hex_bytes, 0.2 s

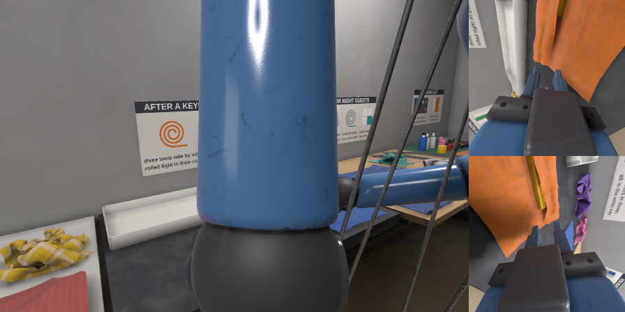R 160 342 715, -41 58 70, -29 -81 50, 30. L -27 342 601, -42 58 70, 30 81 -50, 30. Base. Camera 388, -1 20 98, 100 4 0

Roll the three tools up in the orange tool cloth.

81B8197E09A47F7802AF080E7EA7DE65B7FC7FDAF1800800800
